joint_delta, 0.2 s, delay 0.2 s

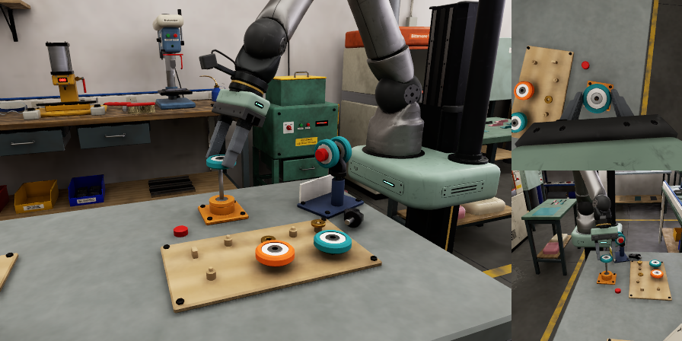R joints 1 24 26 110 -33 25 -145, 580 186 113, 44 11 -89, 23 -97 0, 53. Torso joints 456. Camera 738 820 285, -32 -90 -29, -94 34 -2

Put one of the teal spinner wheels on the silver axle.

R490511486503487483516490
